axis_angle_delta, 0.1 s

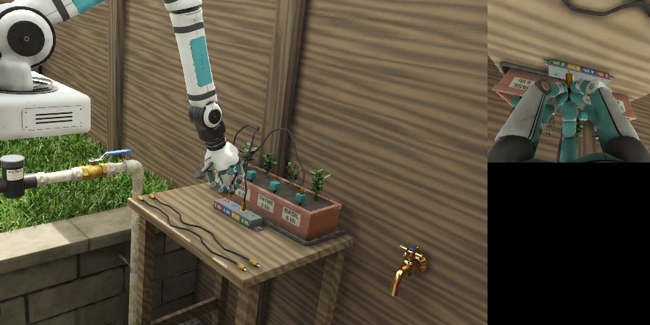R 626 -52 926, 45 -2 -89, 58 77 27, 16, tips 0 -18 148, 17 -5 147, 8 4 143, 13 -17 93, -5 -6 143. Camera -270 -1042 1432, 65 69 -31, 75 -66 10

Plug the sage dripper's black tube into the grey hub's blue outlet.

position: 0.8 1.8 -0.2; rotation: 0.41 -0.75 -0.52 8.6; gripper: 1.6; thumb: 0.0 0.1 -0.1; index: -0.2 0.0 -0.1; middle: -1.5 -1.4 -1.5; ring: 0.0 0.0 0.1; little: 1.8 1.0 -1.5
